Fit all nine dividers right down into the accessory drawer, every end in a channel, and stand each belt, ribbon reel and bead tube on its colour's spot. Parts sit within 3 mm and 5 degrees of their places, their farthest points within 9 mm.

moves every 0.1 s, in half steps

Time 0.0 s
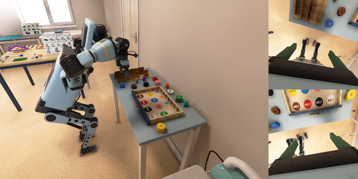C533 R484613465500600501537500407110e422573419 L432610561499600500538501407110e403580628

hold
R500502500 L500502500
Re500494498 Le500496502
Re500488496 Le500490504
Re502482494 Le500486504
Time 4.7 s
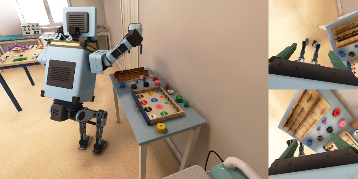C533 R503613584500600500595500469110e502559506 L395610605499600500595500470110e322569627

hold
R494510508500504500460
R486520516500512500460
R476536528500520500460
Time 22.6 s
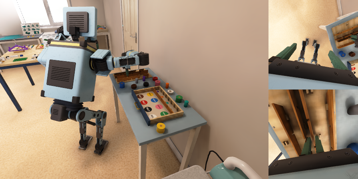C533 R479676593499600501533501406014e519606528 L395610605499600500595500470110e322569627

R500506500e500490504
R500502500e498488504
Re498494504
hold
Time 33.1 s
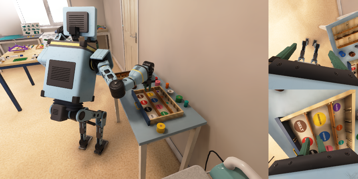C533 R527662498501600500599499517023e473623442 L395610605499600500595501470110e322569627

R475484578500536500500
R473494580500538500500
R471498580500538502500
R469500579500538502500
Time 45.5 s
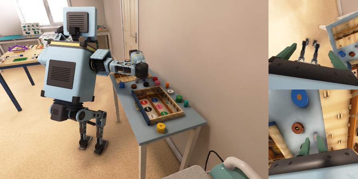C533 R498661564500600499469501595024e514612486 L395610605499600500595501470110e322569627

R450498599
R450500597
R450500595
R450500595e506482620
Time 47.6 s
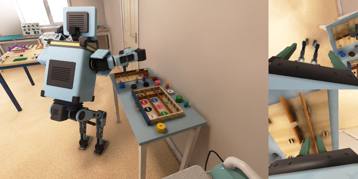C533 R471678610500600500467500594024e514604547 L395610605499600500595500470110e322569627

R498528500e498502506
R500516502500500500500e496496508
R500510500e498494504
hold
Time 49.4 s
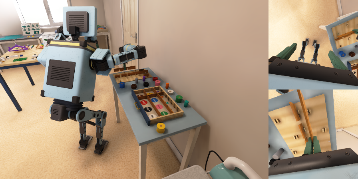C533 R473665607499600500473500596004e515596543 L395610605499600500595500470110e322568627

R543466421500546502500e524512406
R549482409500554502500
R550492405498556500500
R550498403498556500500
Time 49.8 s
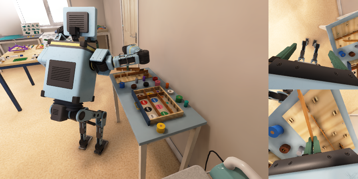C533 R483659589499600501510499599004e520600520 L395610605499600500595500470110e322569627

R550502403500558500500
R550502403500558500500
R550502401498558500500
R548502403498556500500
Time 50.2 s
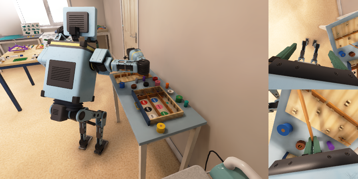C533 R494659568499600501551500586004e517612494 L395610605499600500595500470110e322569627

R550500403498556500500e456552393
R550500403498558500500e448550401
R548502401498558500500e440546407
R546502401500558500500e435524413
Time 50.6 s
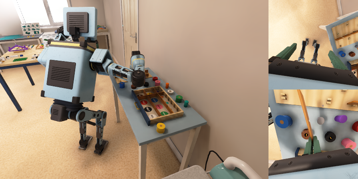C533 R505659547499600501582500557004e506623471 L395610605499600500595500470110e322569627

R548502401498558500500e433494411
R548500401498558498500e433474421
R546498403498556498500e433484431
R546500401500556500500e433502443
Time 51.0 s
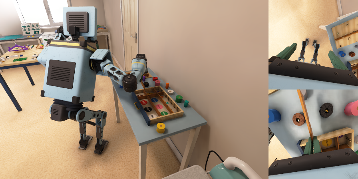C533 R516659526500600500599500517004e491621454 L395610605499600500595500470110e322568627

R546502401500556500500e437508453
R546502401500556500500
R544500403498558500500
R544500401498558500500
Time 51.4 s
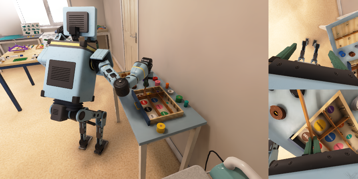C533 R526659504500600501597501474004e479623445 L395610605499600500595500470110e322569627

R544500401498556500500
R544500401500556500500
R542500403500558498500
R542502401498558498500
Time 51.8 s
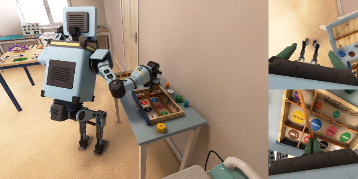C533 R536659483500600501577500436004e472623442 L395610605499600500595500470110e322569627

R542504401498556500500
R542508403500554500500
R541518409500552500500
R537528419498546500500
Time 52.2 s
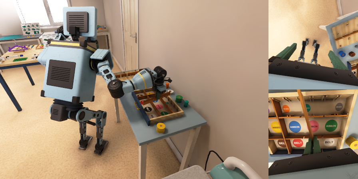C533 R545661462500600501544501410004e472623442 L395610605499600500595500470110e322569627

R525534448498532500500
R512532478498516498500
R504520496
R502510500
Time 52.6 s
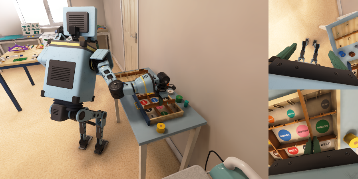C533 R548667454501600499530499405004e472624442 L395610605499600500595500470110e322569627

hold
hold
hold
R500508500
R502518500500498500500
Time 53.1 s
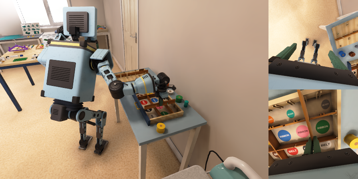C533 R549668454501600499530499405004e472625442 L395610605499600500595501470110e322569627

R502520500
R500516500
R500516500
R498522500502500500500
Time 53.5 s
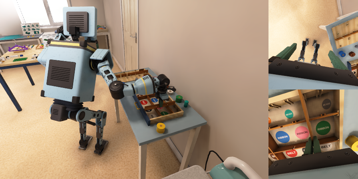C533 R549671454501600499531499405004e473626443 L395610605499600500595500470110e322568627

R498528500
R498532500
R498534500
R498542500
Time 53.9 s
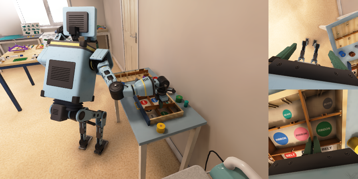C533 R549675454501600500530499405005e472628443 L394610605500600500595500470110e322569627

R498542500
R498536502
R498530500
R500522500
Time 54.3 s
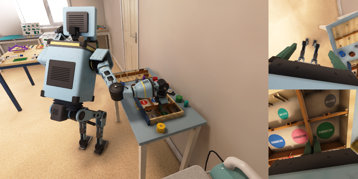C533 R549680454501600500530499405005e472630443 L394610605500600500595500470110e322569627

hold
hold
hold
R500510500
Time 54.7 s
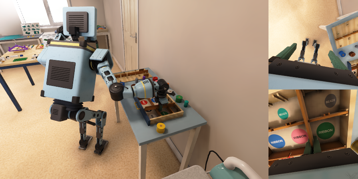C533 R549680454501600500530500405004e472630443 L394610605500600500595500470110e322569627

R498500500
R500490500500500498500
R500484500502500492500
R500480500504500488500
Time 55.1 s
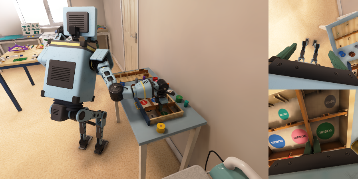C533 R549679454504600501531499405004e470630443 L395610605499600500595501470110e322569627

R500482500504500490500
R498484500
R498484498
R498488498
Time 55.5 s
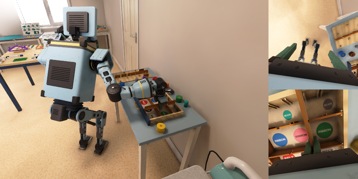C533 R549676454509600503531500405004e468630442 L395610605499600500595501470110e322568627

hold
hold
hold
R502500502
R504500502500500498500
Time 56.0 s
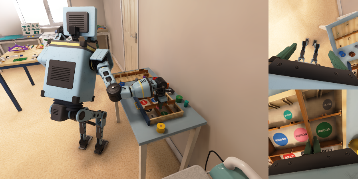C533 R549675454508600502531500405004e469630442 L395610605499600500595501470110e322569627

R504502502
R502506500
R500510500
R500512500
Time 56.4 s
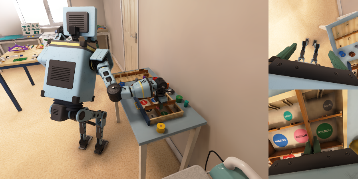C533 R550676454509600502531500405004e469630442 L395610605499600500595501470110e322569627

R500514500
R500514500
R500514500
R500514500
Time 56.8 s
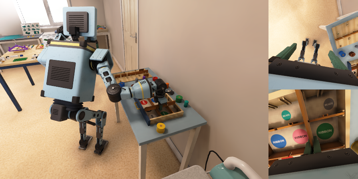C533 R550679454509600502531499405004e468632442 L395610605499600500595500470110e322569627

hold
hold
hold
R500506500
R500508500500500502510
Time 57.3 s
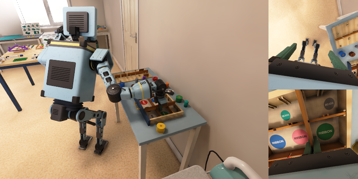C533 R550680454510599503531499405004e468632442 L395610605499600500595500470110e322569627

R500508500
hold
hold
hold
hold
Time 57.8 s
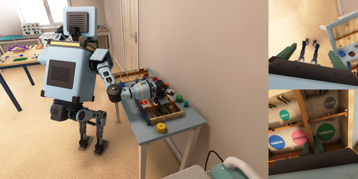C533 R550681454509600502531500405014e468632442 L395610605499600500595500470110e322569627

R500488500498500504500
R498474498496500508500
R498470498496500510500
R498472498496500510500
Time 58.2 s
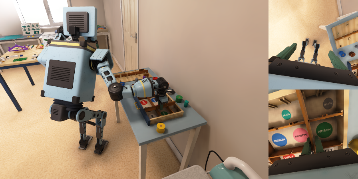C533 R549676454504600500531499405014e471629443 L395610605499600500595500470110e322568627

R498480500498500508500
R498488500
hold
hold
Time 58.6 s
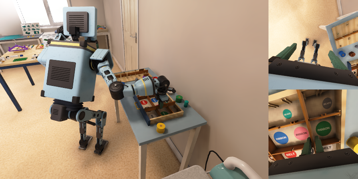C533 R549673454501600500531500405014e472627443 L395610605499600500595501470110e322569627

R500500500500500500485
hold
hold
hold
hold
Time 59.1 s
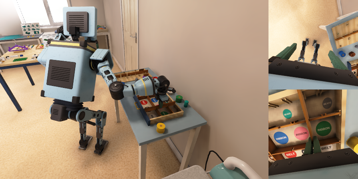C533 R549673454500600500531500405004e472627443 L395610605499600500595501470110e322569627

R500506500
R500512500
R502520500
R500526500500500500500
